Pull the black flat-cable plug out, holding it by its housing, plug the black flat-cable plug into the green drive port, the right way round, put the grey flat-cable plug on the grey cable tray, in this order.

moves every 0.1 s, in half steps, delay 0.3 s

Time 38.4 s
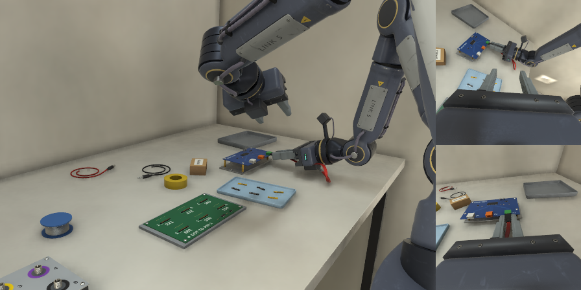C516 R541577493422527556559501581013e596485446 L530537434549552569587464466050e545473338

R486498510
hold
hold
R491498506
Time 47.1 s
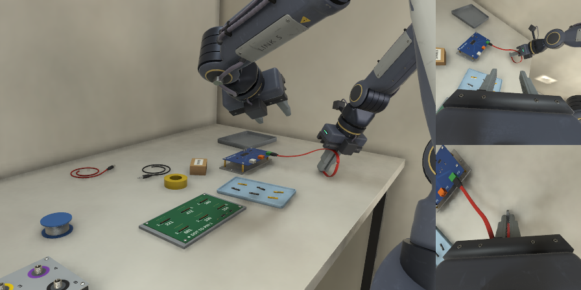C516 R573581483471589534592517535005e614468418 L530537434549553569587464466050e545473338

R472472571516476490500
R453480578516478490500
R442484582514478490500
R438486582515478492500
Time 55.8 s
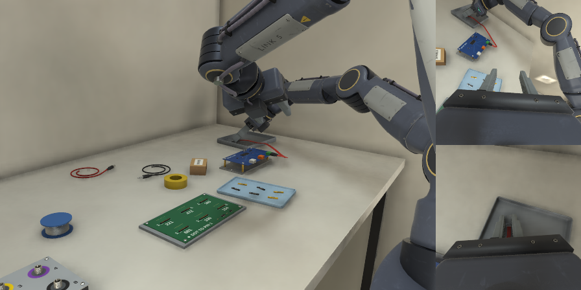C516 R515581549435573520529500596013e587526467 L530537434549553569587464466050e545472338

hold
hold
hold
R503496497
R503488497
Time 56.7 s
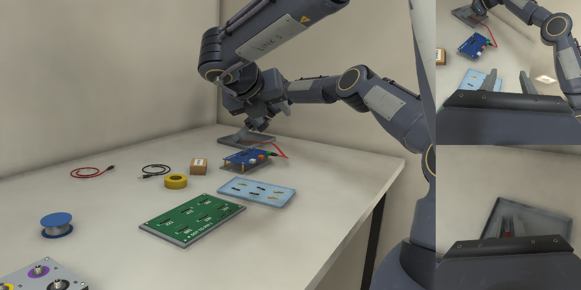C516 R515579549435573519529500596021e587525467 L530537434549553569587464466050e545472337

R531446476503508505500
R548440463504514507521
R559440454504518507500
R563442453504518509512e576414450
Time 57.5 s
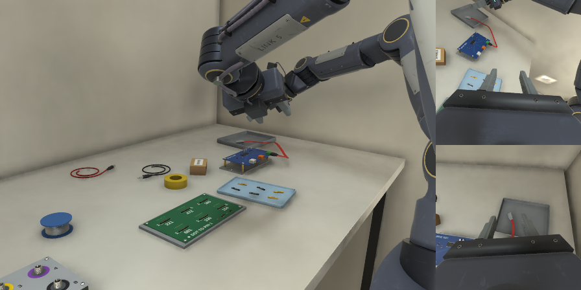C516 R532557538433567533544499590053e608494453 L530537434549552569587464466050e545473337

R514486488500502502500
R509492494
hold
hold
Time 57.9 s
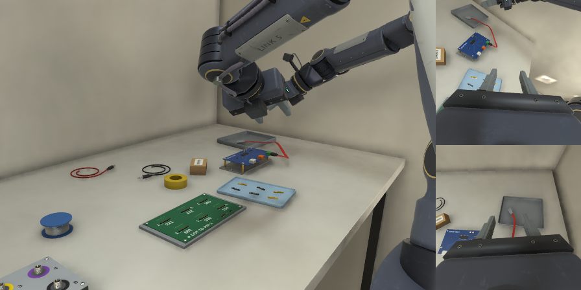C516 R538552533433564538549500587058e614487446 L530537434549553569587464466050e545473338

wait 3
R501496496
R501496496500502500500
hold
R500498498500500500500
hold
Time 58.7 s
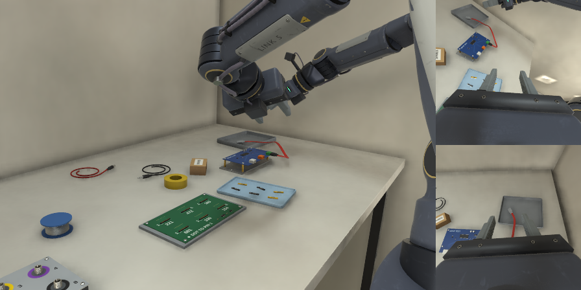C516 R538551533433564538549500587058e614486446 L530537434549553569587464466050e545473337

hold
hold
hold
hold
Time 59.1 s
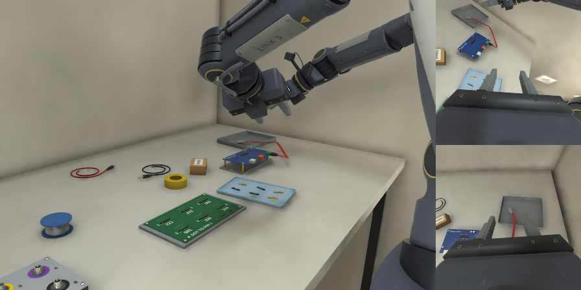C516 R538551533434564538550500587058e614486446 L530537434549552569587464466050e545473338

hold
hold
hold
hold
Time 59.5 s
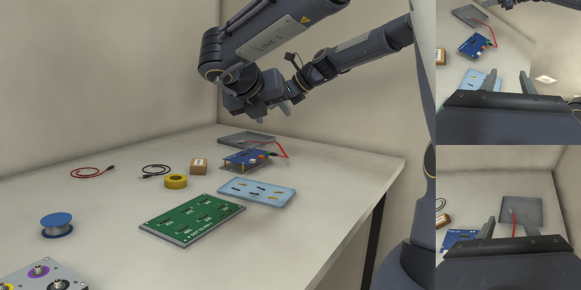C516 R538551533434564538550500587058e614486446 L530537434549552569587464466050e545473338

hold
hold
hold
hold
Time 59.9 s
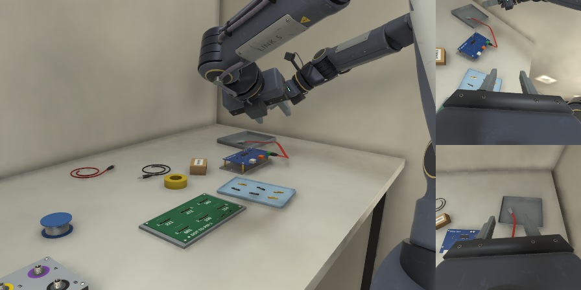C516 R538551533434564538550500587058e614486446 L530537434549552569587464466050e545473338

done
